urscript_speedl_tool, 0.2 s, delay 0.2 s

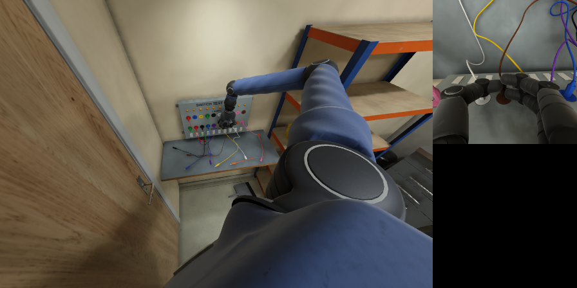R 76 751 897, -5 98 21, -100 -4 -9, 0, tips 0 -16 161, 15 1 160, -15 11 161. Base. Head -44 46. Camera 910, 0 73 69, 100 0 0

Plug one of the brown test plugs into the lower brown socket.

speedl(in_tool([-0.010, 0.001, 0.001, 0.00, 0.00, 0.00]), a=5)
rq_move(255)
set_thumb([0.000, 0.005, -0.005])
set_index([0.000, 0.000, 0.000])
set_middle([0.000, -0.005, 0.000])
set_base([0.000, 0.000, 0.00])
set_head([0.00, 0.00])
